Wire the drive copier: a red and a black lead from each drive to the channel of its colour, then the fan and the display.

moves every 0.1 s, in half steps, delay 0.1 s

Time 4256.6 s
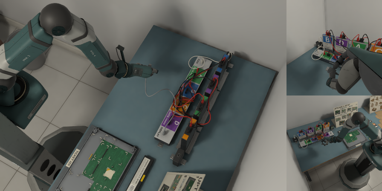C563 R483818442524579557592500460005t518532607i518559607m506545563e418694414

hold
hold
hold
hold
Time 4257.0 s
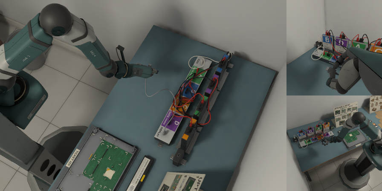C563 R483817442524579557592500460005t518532607i518559607m506545563e418694414

R514470489500502500500
R531442481500506500500
R544432488
R554442503
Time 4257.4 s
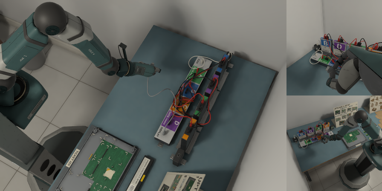C563 R489808439526579556591500458005t518532607i518559607m506545563e414688411

R563456524500498500500
R567466536500496500500
R565468543500496500500
R558470541500496500500t499503498i501495498m500499501
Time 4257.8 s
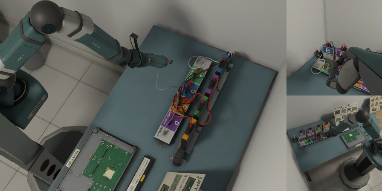C563 R502800446524579556592500460005t518532607i518559607m506545563e413688412

R535482528
R513494510
hold
R499498498
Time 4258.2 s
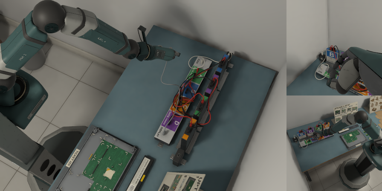C563 R507797450524579557592501461004t517532607i518559608m506544564e414689413

hold
hold
R543500499497500500500
R587500497496500501500
R607500494494502502500
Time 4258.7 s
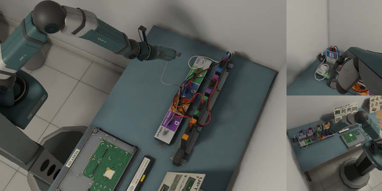C563 R513797450524579556592500461004t517532607i518559608m506544564e418693413

R607496489494502502500t500504497i501494497m500501499
R603490482493502501500t500505497i501493497
R603488475493502501500t500506496i501492496
R603490469491502502500t500507496
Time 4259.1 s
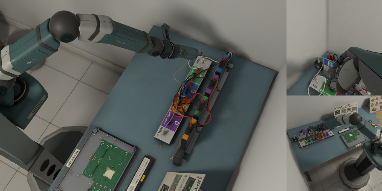C563 R535796447523582552592500460005t517532607i518559608m506545563e426706412

R600492461491502502500t500508496i502491495
R589502457491502502500
R578516453494502502500
R554546462496502501500
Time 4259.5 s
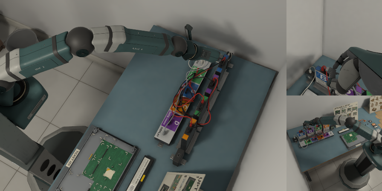C563 R555796439521586547591500459004t517532607i519559608m506545563e434729409

R527576476
R508582488t500507496i501492495
R499572493t500506496i501493496
R498556494t500503497i501495497
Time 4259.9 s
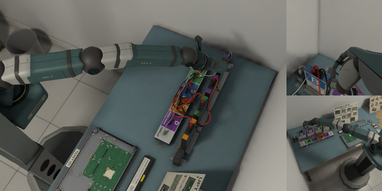C563 R560811435521587545591500458004t517532607i518559608m506545563e436749407

R496542495t500503498
R498524497500500500500
hold
R500502500
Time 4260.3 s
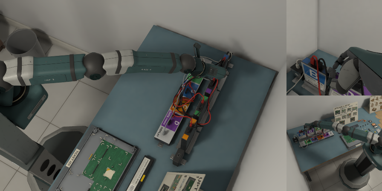C563 R559818434521587545591500458005t518532607i519558608m506545563e436754407

Rt500504497i500495498m500499501
hold
hold
hold
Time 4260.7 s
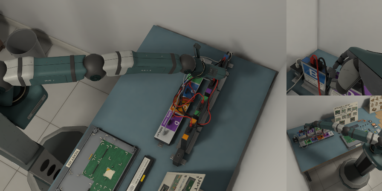C563 R559818434521587545591500458004t518532607i518559608m506544564e436754407

R494504499492494503500t500504498i501495498
R490508497489490506500t500503498i501496498m500500501
R496510498501502502500m500500502
R506508501515514493500m500500503
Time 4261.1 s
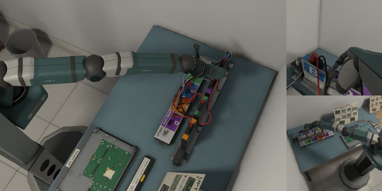C563 R558819434518589542592500462004t518532607i518559608m506544564e435756407

R506510501520518489500
R500512500518516491500i500496499m500500502
R500512500512510496500
R500514500t500502499
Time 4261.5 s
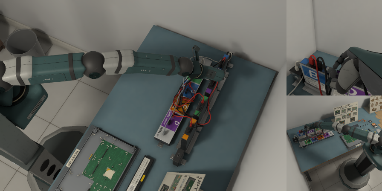C563 R559820434528581551587500451004t518532607i518559608m506544567e436749407

R500516500i501496498m500500501
R500516500500500500500
R500514500m500500501
Rm500500501
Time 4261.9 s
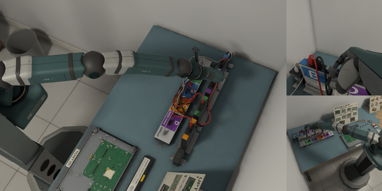C563 R559821434529581551587500451004t519532607i518559608m506544568e436750407

Ri500497499
Rm500499501
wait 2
Rm500500501
Ri501496499
R498508501t499505498i501494498
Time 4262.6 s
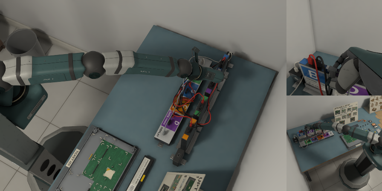C563 R560821434529581551587500451003t519532606i518559608m506543570e436750407

R498506501t500508496i502491496m500501498
R498504501t500509496i502490495m500500497
R498502501
Rm500500497
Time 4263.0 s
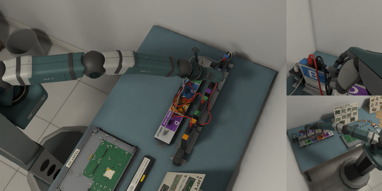C563 R559821434529581551587500451003t519533606i519559608m506544567e436749407

Rm500500497
hold
Rm500501498
R501498502
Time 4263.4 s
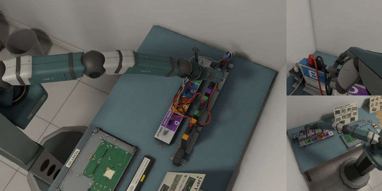C563 R559821434529581551587500451003t519533607i519559608m506544564e436749407

R500484503
R500464503t499508497i500491496m500501499
R496438508t499505498i500494497
R488424514t499504498
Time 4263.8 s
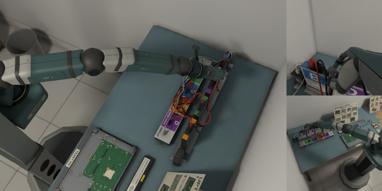C563 R559814435529581551587500451004t518533607i518559609m506545563e436741407

R467426532503498500500i501494497
R442438549504496502500
R422456557504494502500t500505498
R410472557504492502500t500506497i501493496
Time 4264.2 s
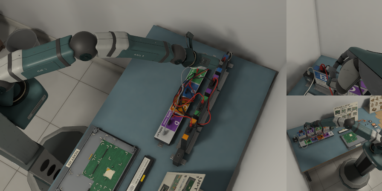C563 R548801443527579554588502453004t518533607i518559609m506545563e431718411

R403482552501490502500t500507497i501492496
R399484547498488501500i502491495
R404488540490482500500t500508496
R416494536482476497500t501509495i502490494
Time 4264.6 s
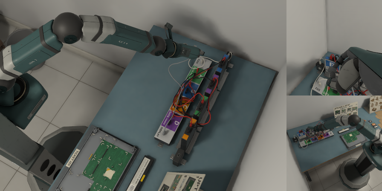C563 R528797453523581555592500461004t518533607i518559609m506545563e422701414

R438500529477472493500
R461502521474472493500
R475502517474472493500t500508496i502491495
R481502515474474490500t499505498i501493497
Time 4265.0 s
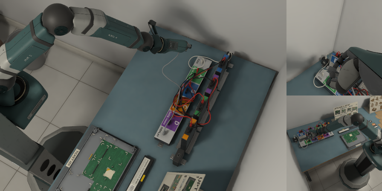C563 R518798456518588543598490482004t518533607i518559609m506545563e418696416

R484502512474474490500t499504498i501494497
R485502510474474490500t500504498
R485502510474474490500
R485502510474474490500m500499501
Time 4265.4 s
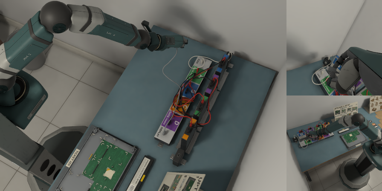C563 R514798458518594529598480504004t518533607i518559609m506545563e417694417

R485502510474474490500
R486502508474474490500
R485502507474474490500
R487500506474474490500
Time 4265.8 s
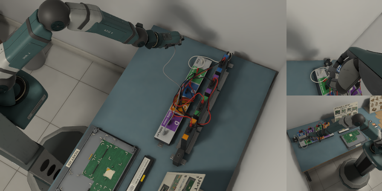C563 R511799459521597514593476527004t518533607i518559609m506544564e416693419

R488500507476474489500
R488500507474474487500
R487500506473474488500
R487498506474474490500
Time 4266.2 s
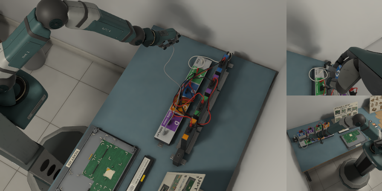C563 R509799460528596500584475549004t518533607i518559609m506544564e414692420

R489498506476476489500
R489498506474476487500
R489498506474474487500
R489498506473474488500
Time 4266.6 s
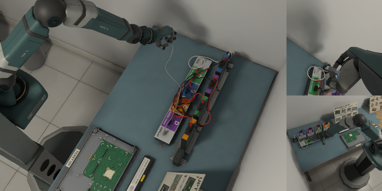C563 R507798460538592488571479567004t518533607i518559609m506544564e413691421

R491496505473474488500
R491496505474476487500
R491496505474476487500
R491496505474476487500
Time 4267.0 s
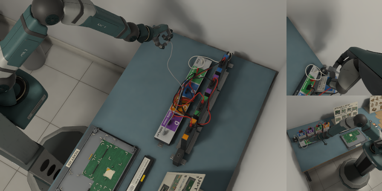C563 R506797461549584479555488583004t518533607i518559609m506544564e411690422

R491496505474476487500
R492494506474476487500
R492492506474476487500
R492492506473476486500
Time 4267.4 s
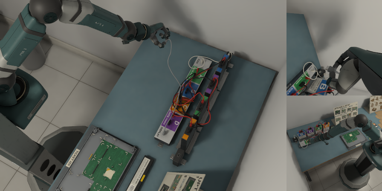C563 R504796462562574474539501592004t518533607i518559609m506544564e410689422

R492494506473476486500
R492494506476478486500
R495496504485486491500
hold
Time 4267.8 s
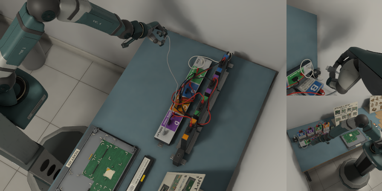C563 R503794463572564473525513596004t518533607i518559609m506544564e409688423

hold
hold
hold
B498500500
B491500500
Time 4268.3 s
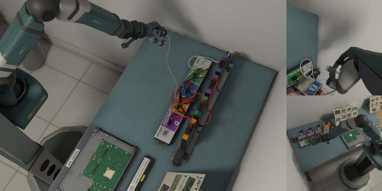C563 R503794463572564473524513596004t518533607i518559609m506544564e409688423

B481500500
B471500501
B461500501
B453500501
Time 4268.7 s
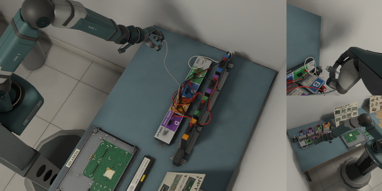C563 R498794453572564473524513596004t518533607i518559609m506544564e403688413

B446500501
B440500501
B435500501
B432500500
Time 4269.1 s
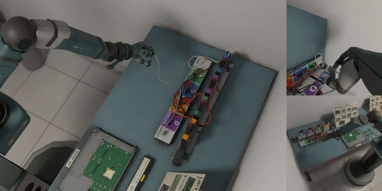C563 R485794431572564473524513596004t518533607i518559609m506544564e391688391

B430500500
B430500500
B432500501
B435500501
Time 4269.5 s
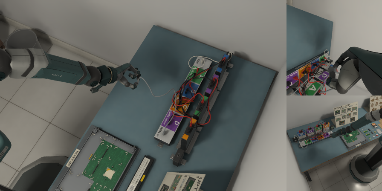C563 R471794405572564473524513596004t518533607i518559609m506544564e376688365

B439500501
B445500501
B452500500
B461500500
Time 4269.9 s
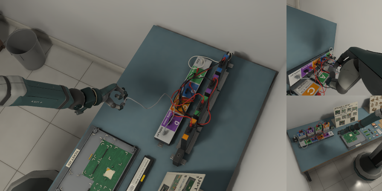C563 R459794385572564473524513596004t518533607i518559609m506544564e365688344

B470500500
B479500500
B489500500
hold
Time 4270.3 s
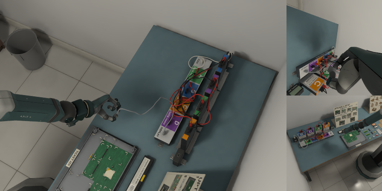C563 R454794376572564474524513596004t518533607i518559609m506544564e360688336

hold
hold
hold
R499498498
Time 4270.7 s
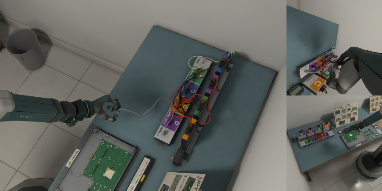C563 R454794376572564473524513596004t518533607i518559609m506544564e360688336

hold
hold
hold
hold
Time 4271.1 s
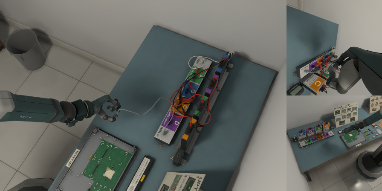C563 R454794376572564473524513596004t518533607i518559609m506544564e360688336

hold
R500502500
R500510500e500510500
R500526500e500526500
R500542500e500540500
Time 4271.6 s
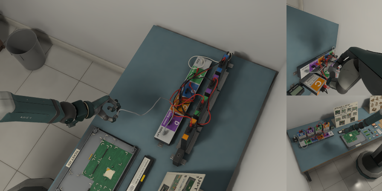C563 R454797376572564473524513596004t518533607i518559609m506544564e360690336

R500550500e504548502
R500550500e504548502
R500544500e501544502
R500540500e500542500
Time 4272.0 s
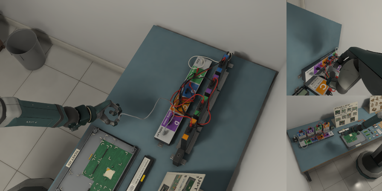C563 R455808376572564473524513596004t518533607i518559609m506544564e361700336

R500540500e500540500
R500532500e496536498
R500518500e493524498
hold
